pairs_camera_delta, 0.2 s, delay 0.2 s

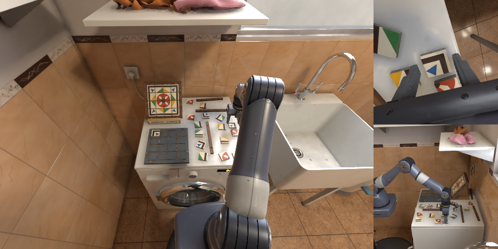R 282 -18 924, 0 66 75, 100 3 -3, 56. Base. Camera 711, 0 -66 -75

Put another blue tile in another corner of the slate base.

position x=+0 y=+11 z=+12 | base forward=+0 left=+0 turn_left=+0.0
